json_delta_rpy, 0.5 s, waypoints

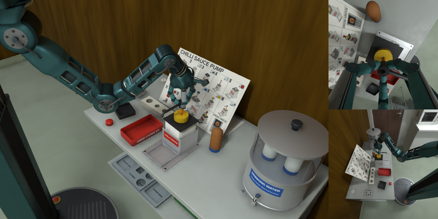R 585 -7 229, 4 -1 -100, -93 -37 -3, 17, tips 0 -16 150, 14 8 149, -15 9 150. Base. Camera 310 -855 907, 18 76 -62, 97 -23 1

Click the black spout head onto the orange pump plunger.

{"arm": {"position": {"x": -0.2, "y": 0.0, "z": 0.1}, "rotation": {"roll": 0.2, "pitch": 0.8, "yaw": 0.6}, "grip": 0.08, "thumb": {"thumb_x": 0.0, "thumb_y": -0.2, "thumb_z": 0.1}, "index": {"index_x": 0.1, "index_y": 0.1, "index_z": 0.2}, "middle": {"middle_x": 0.0, "middle_y": 0.0, "middle_z": 0.2}}}
